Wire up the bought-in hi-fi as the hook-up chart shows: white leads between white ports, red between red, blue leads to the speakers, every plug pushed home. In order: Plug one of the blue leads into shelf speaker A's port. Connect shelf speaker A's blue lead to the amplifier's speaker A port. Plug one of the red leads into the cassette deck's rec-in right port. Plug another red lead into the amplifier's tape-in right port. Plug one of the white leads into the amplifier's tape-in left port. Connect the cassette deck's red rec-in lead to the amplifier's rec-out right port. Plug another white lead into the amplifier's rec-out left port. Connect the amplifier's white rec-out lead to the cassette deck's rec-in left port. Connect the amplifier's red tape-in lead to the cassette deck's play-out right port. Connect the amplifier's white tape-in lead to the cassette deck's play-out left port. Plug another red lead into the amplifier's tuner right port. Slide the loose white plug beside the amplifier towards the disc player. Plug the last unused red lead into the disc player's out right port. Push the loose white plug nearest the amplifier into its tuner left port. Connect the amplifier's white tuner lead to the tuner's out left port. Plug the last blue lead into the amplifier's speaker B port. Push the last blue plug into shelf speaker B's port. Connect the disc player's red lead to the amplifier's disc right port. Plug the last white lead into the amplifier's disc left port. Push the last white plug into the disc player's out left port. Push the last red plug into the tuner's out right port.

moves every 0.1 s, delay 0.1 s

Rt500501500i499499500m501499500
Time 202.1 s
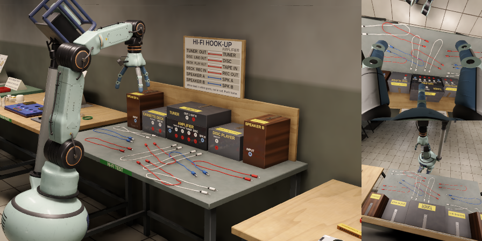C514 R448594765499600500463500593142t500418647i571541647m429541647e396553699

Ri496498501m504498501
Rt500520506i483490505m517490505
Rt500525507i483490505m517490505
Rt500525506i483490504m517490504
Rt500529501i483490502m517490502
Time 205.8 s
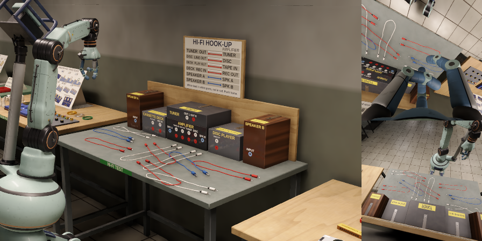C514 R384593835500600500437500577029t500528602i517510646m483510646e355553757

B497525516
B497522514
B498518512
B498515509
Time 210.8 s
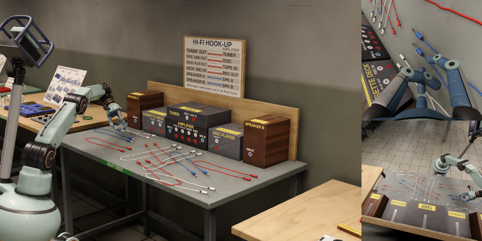C514 R417675894549572451448570550029t500529602i517510646m483510646e363632842

hold
hold
R500499500500500499500
hold
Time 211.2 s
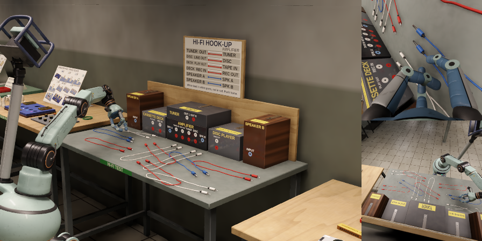C514 R418676895550571451449570549029t500528603i517510646m483510646e363633843

hold
R503503497500499500500
R507506493
R513510488500498500500
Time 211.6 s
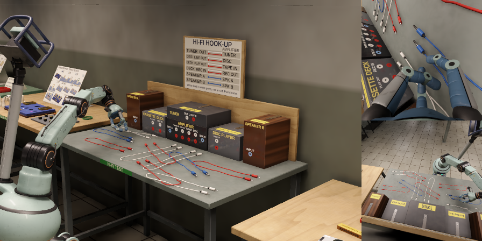C514 R419677894551571451449571549029t500529602i517510646m483510646e363631841

R517515486500497500500
R515517488500497500500
R510516492
R504513497
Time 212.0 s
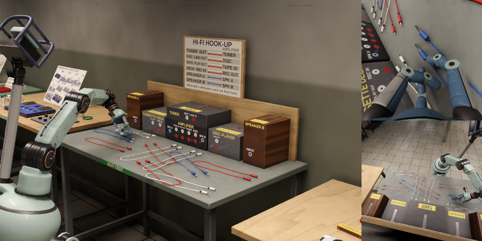C514 R425683889553570452448571547029t500528603i517510646m483510646e366625837

R502509499
R501506499
Ri500503502m500502502
Ri501506503m500506503
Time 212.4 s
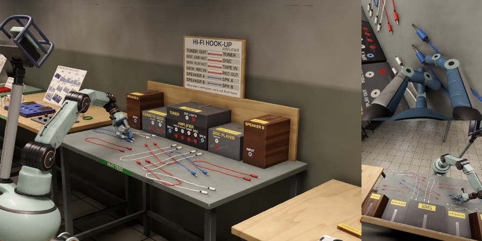C514 R425686888553571453448571547026t500529602i516507645m483507645e366625837

R501503500i501509503m500509503
Ri502512504m499512503
Ri490502500m510502500
Ri484495493m516494492
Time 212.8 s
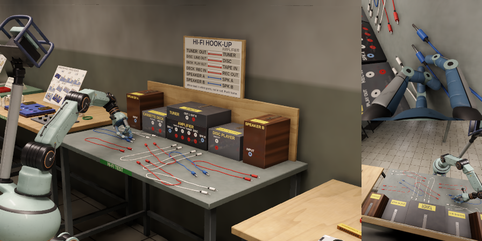C514 R426685888553570453448571547026t500528602i516508647m484508647e366625837

Ri486495493
Ri494500497m507498495
Ri495503499m507501497
Ri496504500m508501497
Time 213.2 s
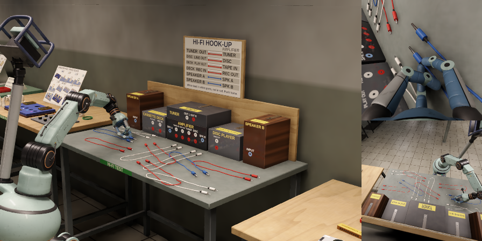C514 R426686888553571453447571547016t500528603i509504644m491504644e367626837

Rt500500498m509500496
hold
hold
hold
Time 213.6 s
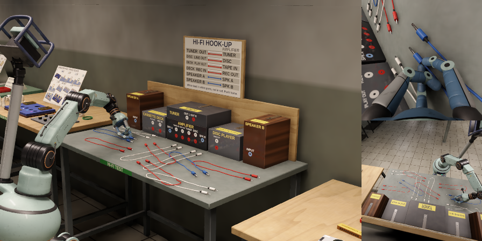C514 R426686888553571453447571547016t500528601i509504645m491505644e367626837

R500496500
R500492500
R500490500t500500501i494501498
R499490500t500500502i491498497m509497495
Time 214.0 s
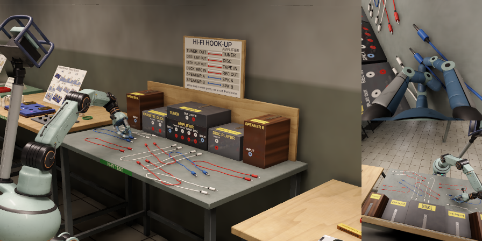C514 R426684888553571452447571547017t500529601i510507646m493505644e366625837

R500494500i489497495m510497494
R500498500i488497495m511497494
Rt500499498i488497494m512497493
Rt500499497i487496494
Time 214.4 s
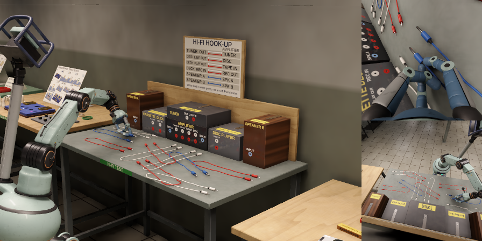C514 R426682888553571453447571547016t500528602i509506646m493504643e366625836

Ri491494495m510494494
Ri486492491m514492490
Rm514494490
Rt500500501i486497492m513498492
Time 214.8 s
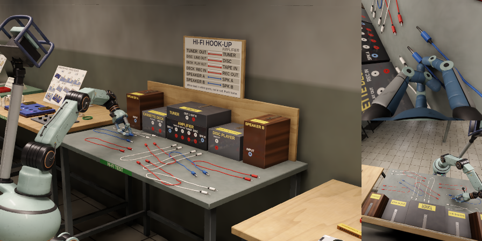C514 R426682888553571453447571547013t500528599i510502645m494499642e366625836

Rm512500494
Rt500501502
Rt500501502
hold
